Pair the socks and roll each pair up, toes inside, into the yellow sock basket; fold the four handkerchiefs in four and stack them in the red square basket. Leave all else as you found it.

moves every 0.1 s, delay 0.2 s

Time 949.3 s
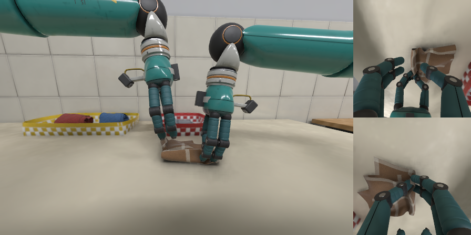C512 R518536314485598489505490401000t500493646i512505647m488506648e599489302 L496524316516598485504515599033t500526645i512476646m488476647e416470304 E497512

R500498499506500500500 L500498513501515499500i500499500m500499500
R500498499506500501500 L500497513501515498500
R500499499506500501500 L500497512501515498500t500501500i500499500m500499500
R500499499506500500500 L500497512502515499500
R500499499506500500500 L500497512502515499500i500499500m500499500
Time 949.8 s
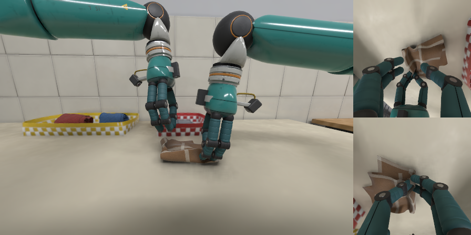C512 R518535314484599499505500400000t500493646i512505647m488506648e600488302 L496522323514597482533513594034t500526646i512475646m488475647e419470305 E497512

R500498499505500500500 L501498511501515498500t500501500
R500499499505500500500 L502499510501516499500
R500499500504500500500 L505500509500516500500
R500499500503500500500 L508500508499516501500i500499500m500499500
R500500500502500500500 L510500507498516502500
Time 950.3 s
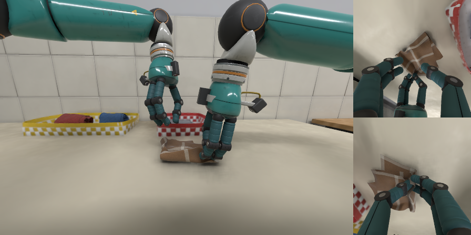C512 R518535313484598510505511401000t500493646i512505647m488506648e601488301 L496521329511597480559510580036t500527646i512474647m488474647e424470306 E497512

L511501505498516502500
L512502505498516502500
L512501505498517502500t500501500i500499500m500499500
L512501505498517502500
L511502505498516502500
